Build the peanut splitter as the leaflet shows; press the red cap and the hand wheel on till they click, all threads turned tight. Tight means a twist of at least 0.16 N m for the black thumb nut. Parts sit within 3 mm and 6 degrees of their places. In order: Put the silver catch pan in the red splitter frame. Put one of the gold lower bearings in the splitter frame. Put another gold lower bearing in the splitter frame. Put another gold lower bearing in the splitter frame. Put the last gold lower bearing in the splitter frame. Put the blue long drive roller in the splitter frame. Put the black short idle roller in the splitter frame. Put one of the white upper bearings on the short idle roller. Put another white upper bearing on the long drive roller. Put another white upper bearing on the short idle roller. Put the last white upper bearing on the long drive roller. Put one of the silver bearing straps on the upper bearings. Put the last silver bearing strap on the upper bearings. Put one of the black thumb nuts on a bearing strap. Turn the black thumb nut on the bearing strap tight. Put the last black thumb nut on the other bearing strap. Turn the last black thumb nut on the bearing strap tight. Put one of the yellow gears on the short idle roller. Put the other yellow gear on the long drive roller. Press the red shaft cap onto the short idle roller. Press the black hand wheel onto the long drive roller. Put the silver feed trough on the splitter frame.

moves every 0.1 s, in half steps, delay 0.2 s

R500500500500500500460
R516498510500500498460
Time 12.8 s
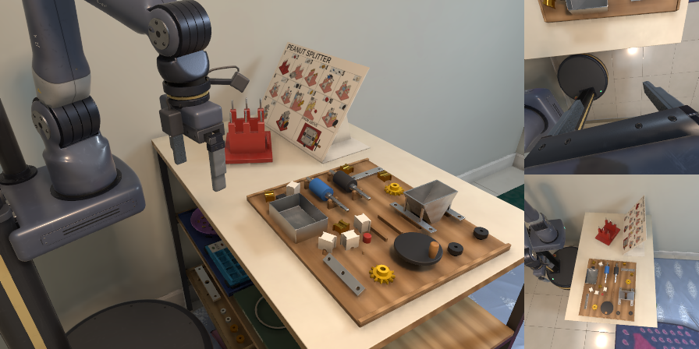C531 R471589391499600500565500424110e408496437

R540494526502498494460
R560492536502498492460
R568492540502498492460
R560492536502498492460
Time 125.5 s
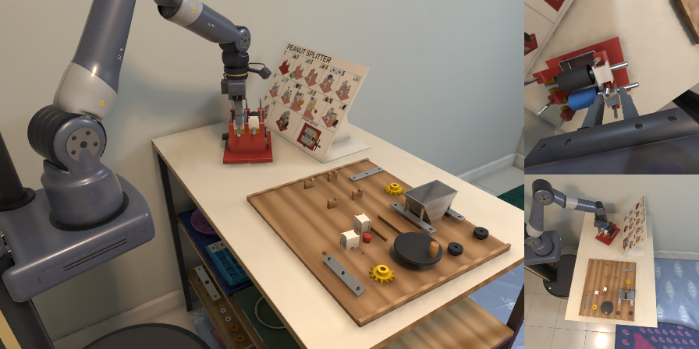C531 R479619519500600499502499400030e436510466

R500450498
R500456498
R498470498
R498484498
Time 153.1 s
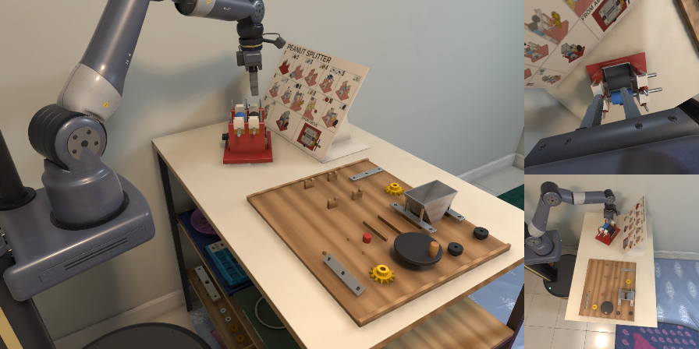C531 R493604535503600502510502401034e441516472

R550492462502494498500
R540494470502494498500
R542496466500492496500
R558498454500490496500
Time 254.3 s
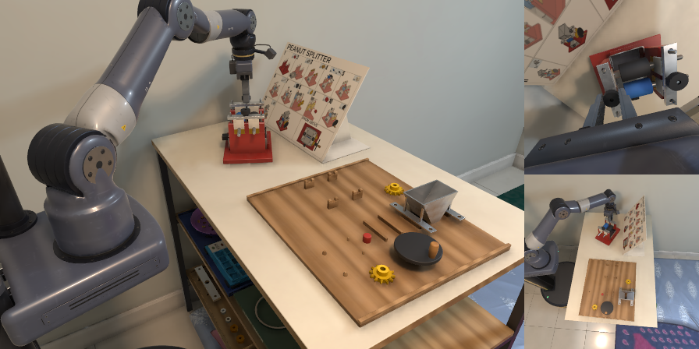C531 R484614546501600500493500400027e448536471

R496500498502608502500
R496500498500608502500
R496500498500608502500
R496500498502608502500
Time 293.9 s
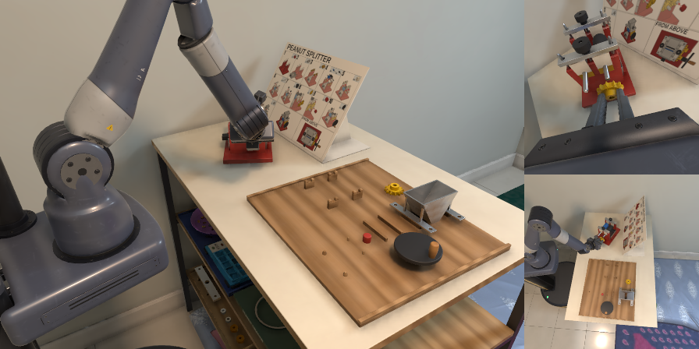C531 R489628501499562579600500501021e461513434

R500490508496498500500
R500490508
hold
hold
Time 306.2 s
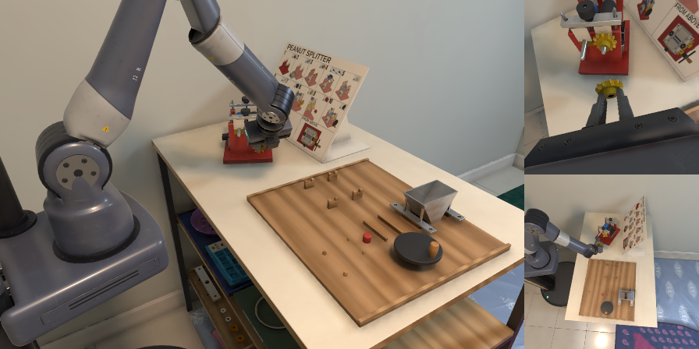C531 R492626489484575564596497527020e462511428

R466514534512520512500
R486512520
R496502506
hold
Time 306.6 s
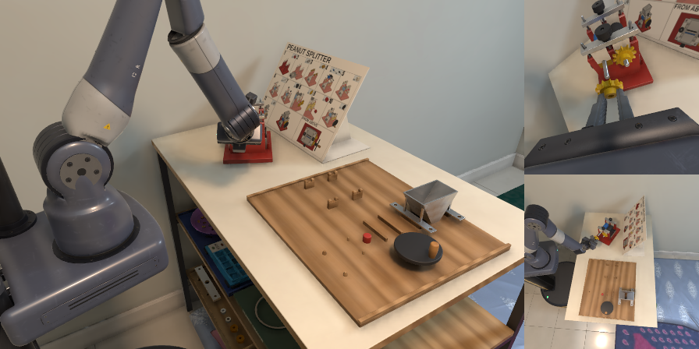C531 R478627497491562578599511503020e459511433

hold
hold
R500500506502502486500
R502500514502504474500
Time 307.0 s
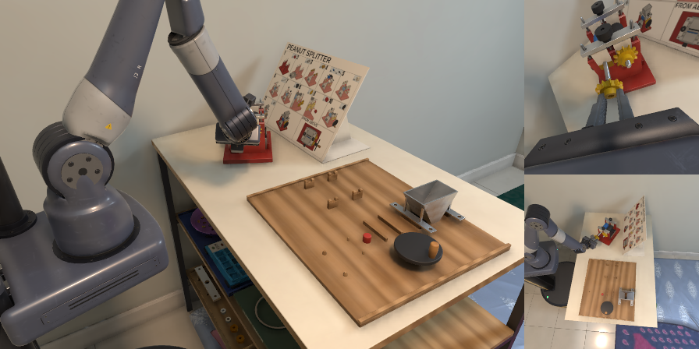C531 R478627498491561578599512502020e459511433

R500500510500502480500
hold
hold
hold
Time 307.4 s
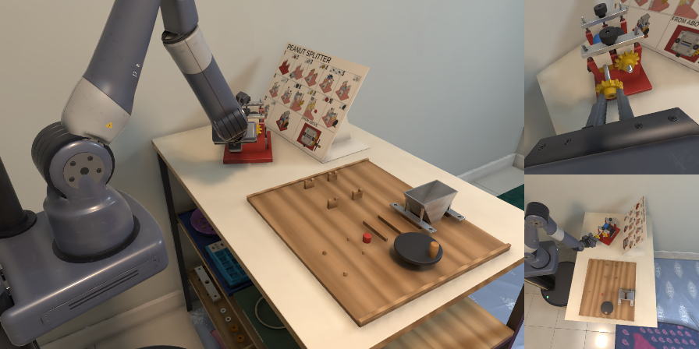C531 R478627500500561579600499501020e457511435

hold
R500498504
R500498512
R500498516500500502500
R500498516
R500498516
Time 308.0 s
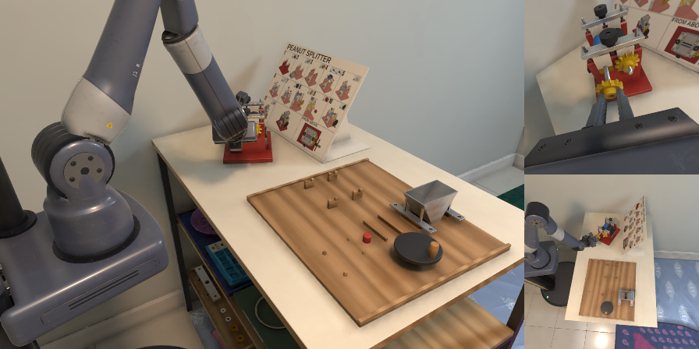C531 R478627501500561579600499501020e456511436

R498498516
R498498516
R500500518
R500500516
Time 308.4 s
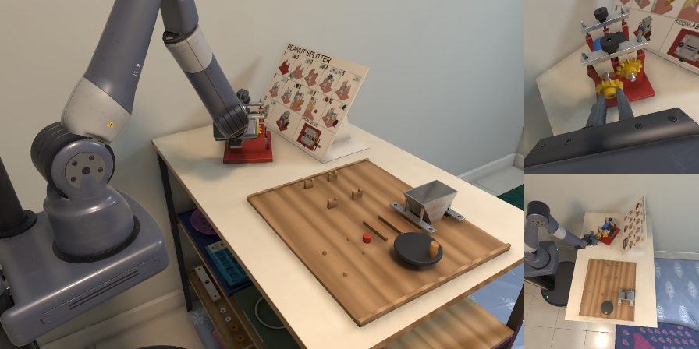C531 R478627505499561579600500501020e456511438

R500500516
R500500518
R500498516
R498500510
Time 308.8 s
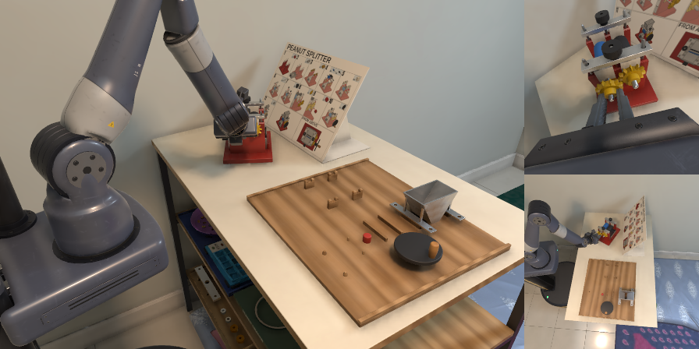C531 R478627509499561579600500501020e455512440

hold
hold
hold
hold
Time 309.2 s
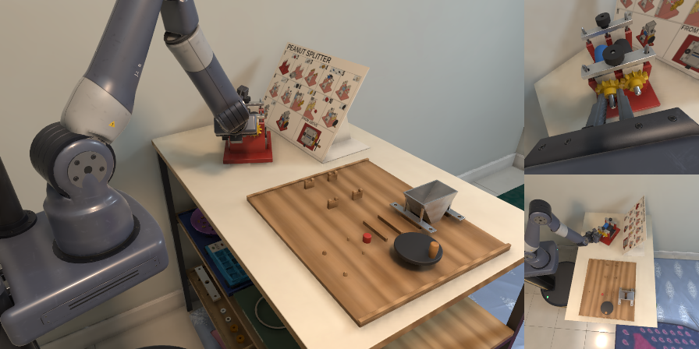C531 R478627512500561579600499501020e455513441

R500500498500500500514
hold
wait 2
R500490490
R500478474
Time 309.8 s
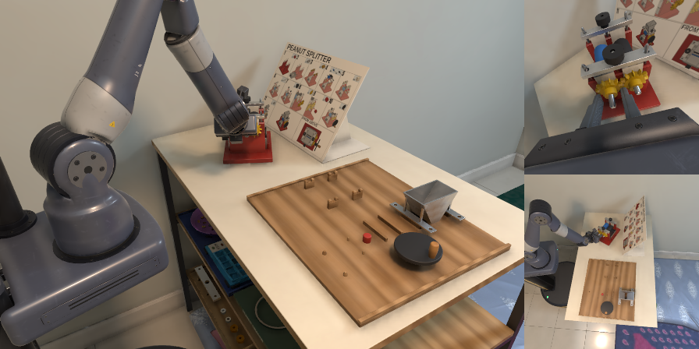C531 R478627511500561579600500501034e455513441

R498470460
R498468458
R500474468
R500486484
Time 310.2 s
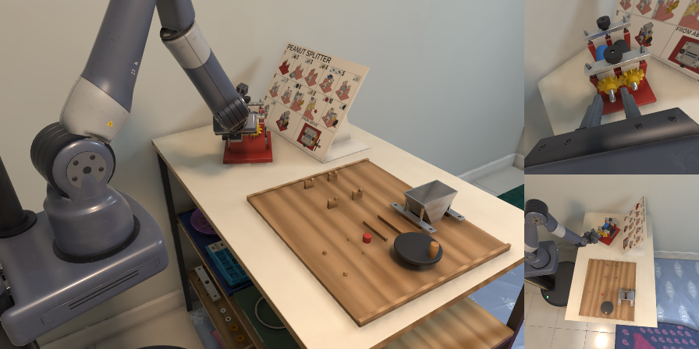C531 R478623507500561579600499501034e453509436

hold
hold
R518504476496492502497
R540510450492482506500
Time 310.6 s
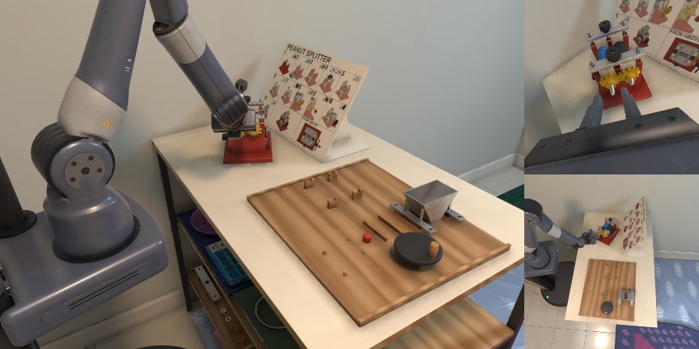C531 R478620503500561579600500501034e451507432

R558514428486476510500
R567518416478474510500
R567518410474474510500
R563518416472478508500
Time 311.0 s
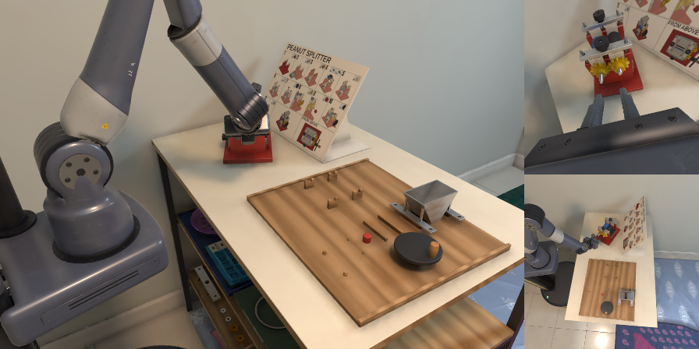C531 R486622494488565575599504512031e458508428

R550514434474484506500
R536510452478490504500
R532508458480492502500
R536510452476492502500
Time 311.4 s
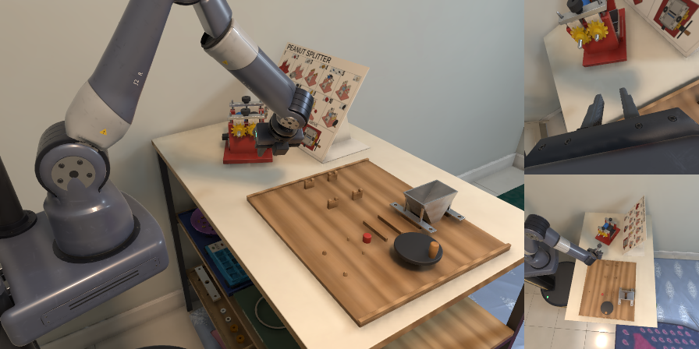C531 R500626476473577558596514526031e467513422

R552514434466492500500
R567516416456492498500
R577518404446496496500
R583518398438500492500
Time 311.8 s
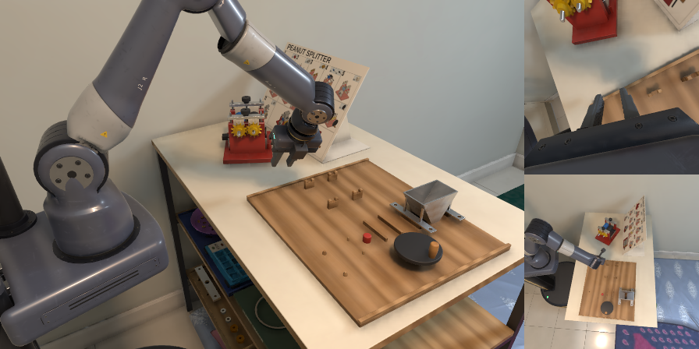C531 R511629462469588536593522529031e473517421

R583518399436504488500
R581516400434506484500
R579512404436508478500
R575508410438510474500
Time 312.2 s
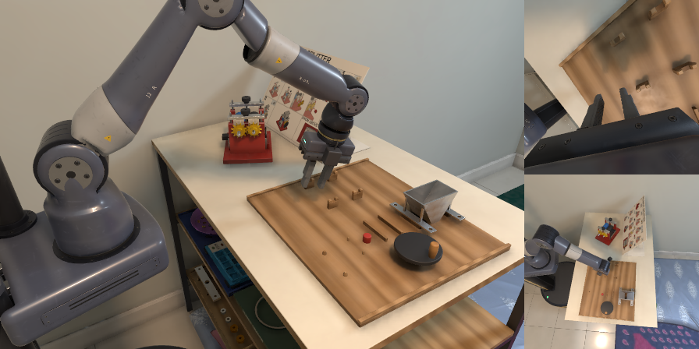C531 R527632443474596499595526519031e479523422

R571506414438514470500
R566508420444514470500
R546518434458510476500
R524526448476506486500
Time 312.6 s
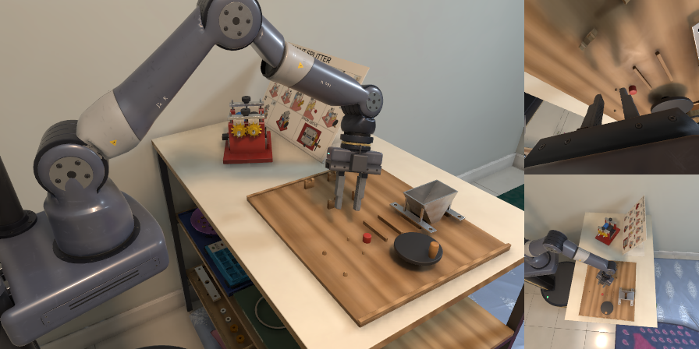C531 R544634423489589456599513501031e485532425

R510518472490502494500
R500504492496500498500
hold
R498500500
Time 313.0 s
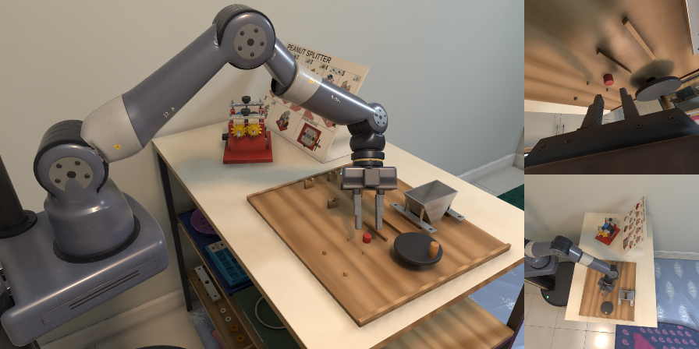C531 R552639412496579439600500494031e490539426

hold
hold
hold
hold
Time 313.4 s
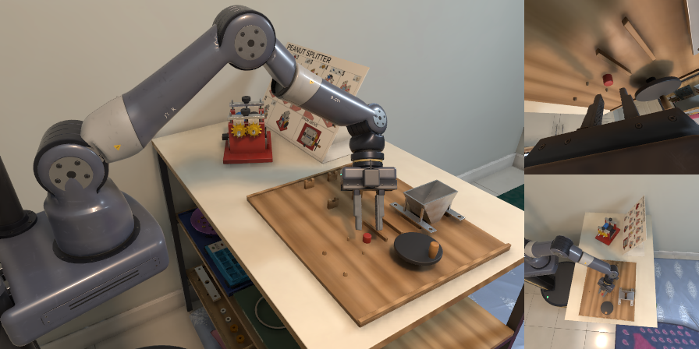C531 R551639412496579438600500494031e490540426

hold
R496498500
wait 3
R500514498
R502528498500498498500
R500532500
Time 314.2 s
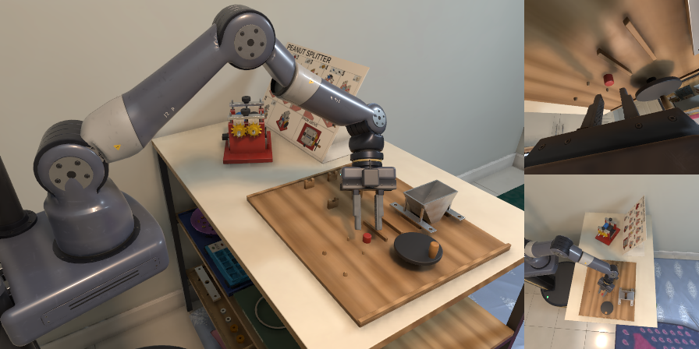C531 R551639412497579439600500494031e490539426

R498528500
R498516498
hold
hold
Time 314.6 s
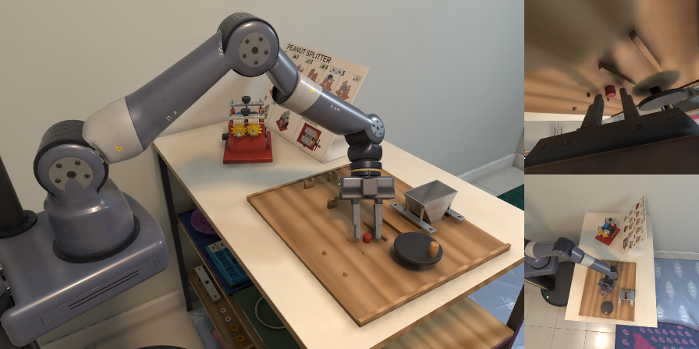C531 R551645412498579438600499495031e492543427

R500498500500500500469
hold
hold
hold
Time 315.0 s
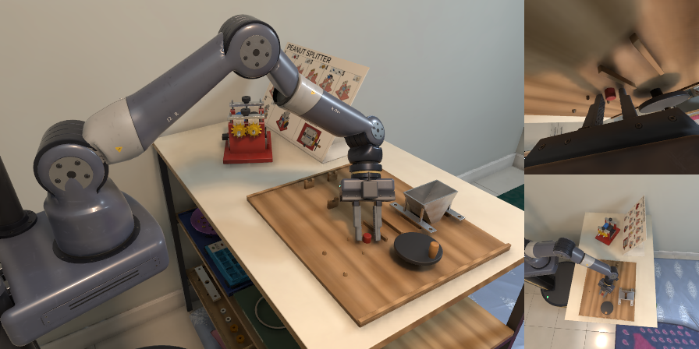C531 R552646412498579438600499495024e492544427

hold
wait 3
R498474510502500500500
R494452526506500502500
R472456548522496514500
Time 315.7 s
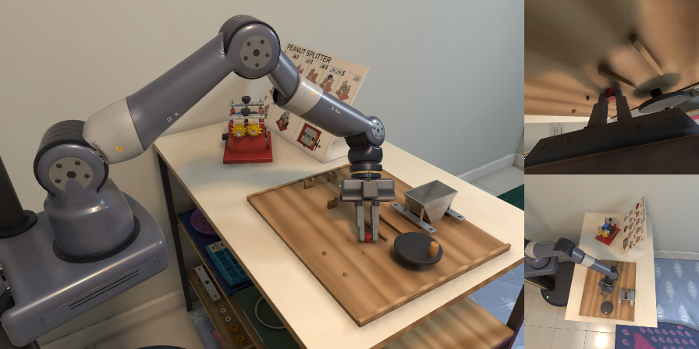C531 R552646412498579438600499495017e492544427

R452476566540490524500
R440484576552488528500
R434486580558490530500
R429484582562490526500
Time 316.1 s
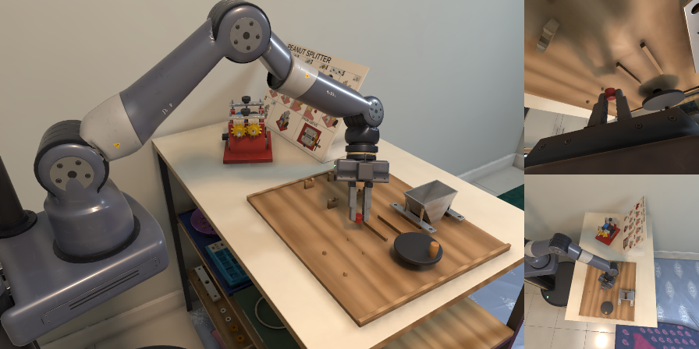C531 R546638422492587452600510500017e487535427

R425482586564492522500
R423480590566496518500
R423478594566498514500
R421474598566502508500
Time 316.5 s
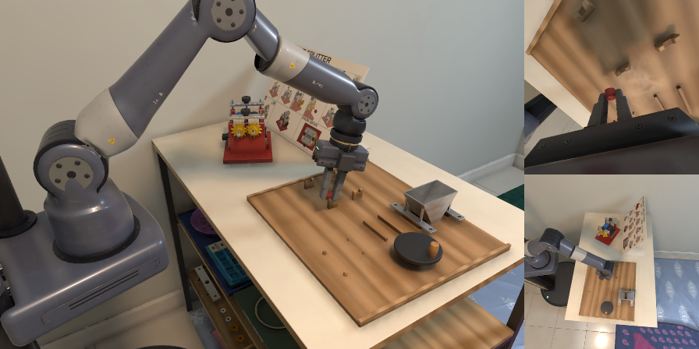C531 R531635440476597492595526515017e481526423

R419472600564508504500
R421470600560512498500
R425470596554516494500
R429472592546520492500
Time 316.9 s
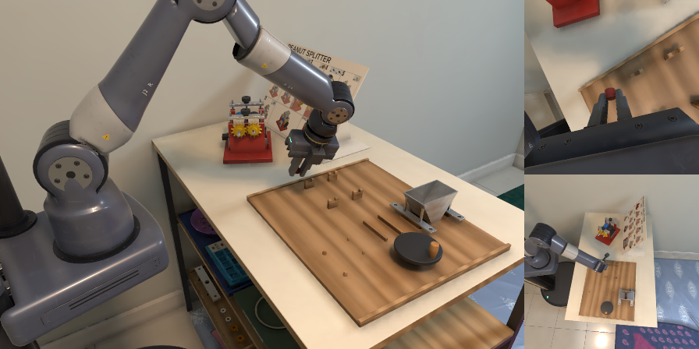C531 R514630461469588537594522526017e474518420

R438476580538522492500
R450480562526520492500
R464486546516516492500
R470492538510514494500
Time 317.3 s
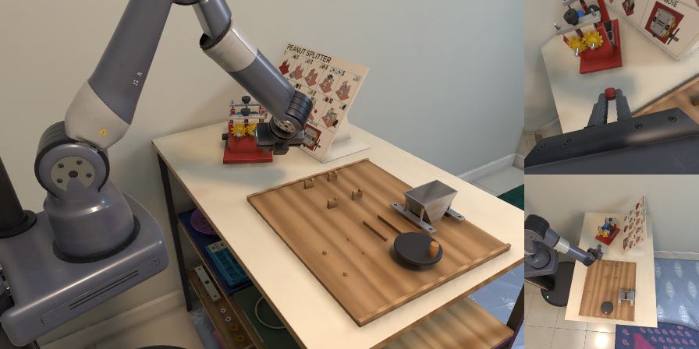C531 R499624481481571568598509518017e466512422

R472496540510514494500
R476506548508512494500
R480516556506510496500
R486522552504506498500
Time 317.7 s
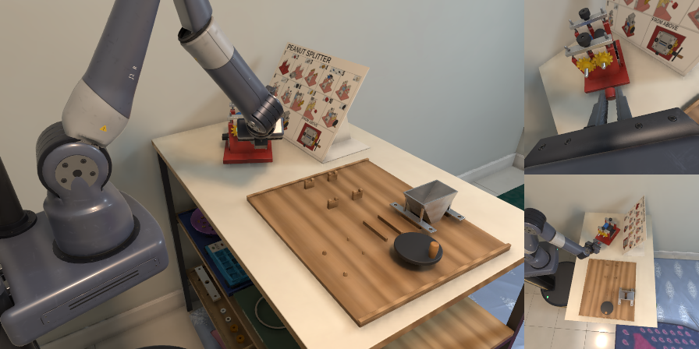C531 R492622491493565576600503507017e460509426

R494524540
R498514520502502500500
hold
R498498498
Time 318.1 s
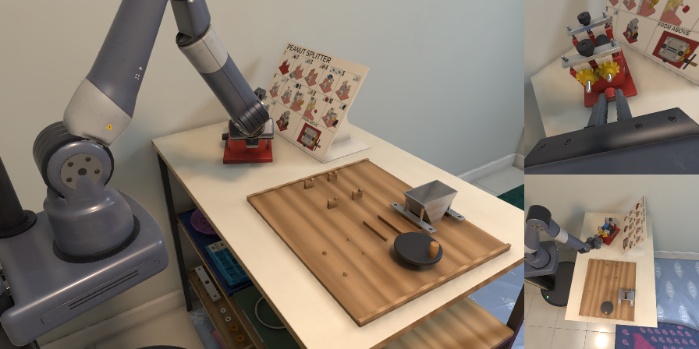C531 R488627502498563578600501502017e461513434

hold
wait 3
R502498498
hold
hold
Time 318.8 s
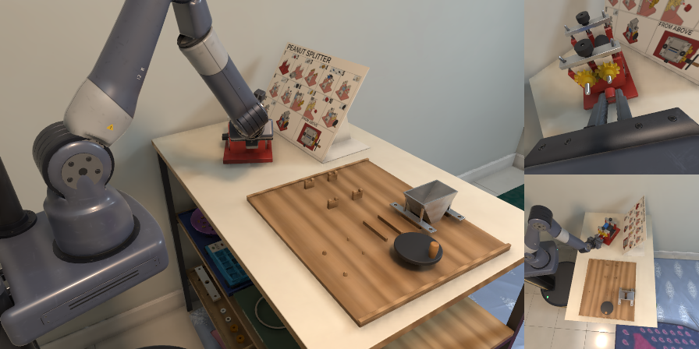C531 R488627503498562578600501501017e461513435

hold
R502502506500498500500
R504502512502498500500
R504502510502498500500
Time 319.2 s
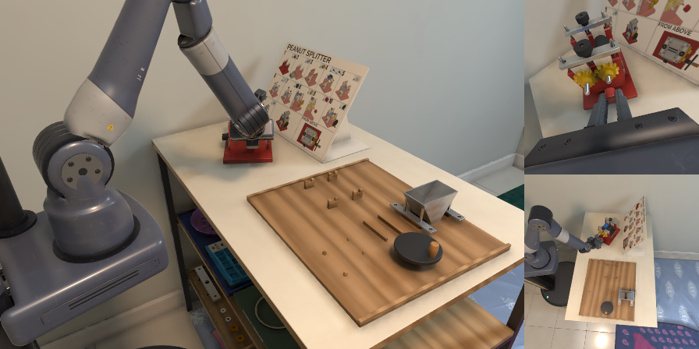C531 R489627503498562578600501502017e461513435

hold
R500498498
hold
hold
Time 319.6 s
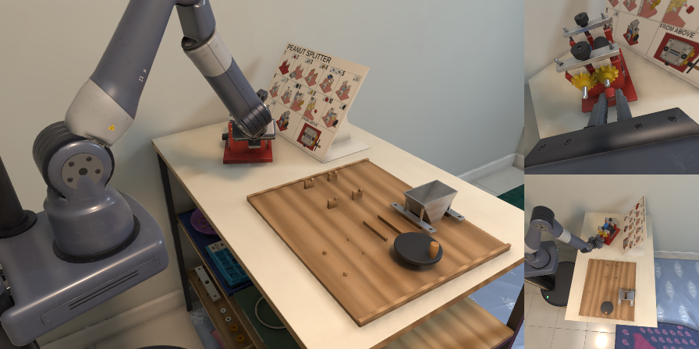C531 R490628505497562579600501503017e462515436

hold
R498498504502502500500
R498498510
R498498512
R500498512
hold
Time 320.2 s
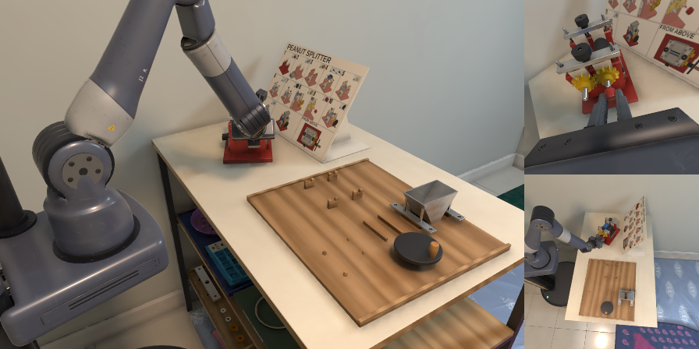C531 R489628506498561579600501502017e462515437

hold
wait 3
R498500502
R498500506
R500500508
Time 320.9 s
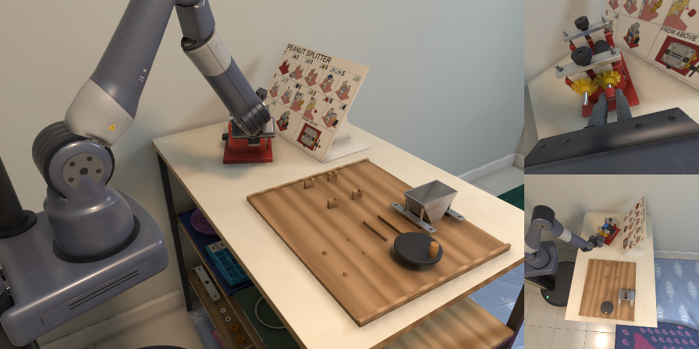C531 R489628508498561579600501502017e461515438

R500500508
R500500508
R500500508
hold
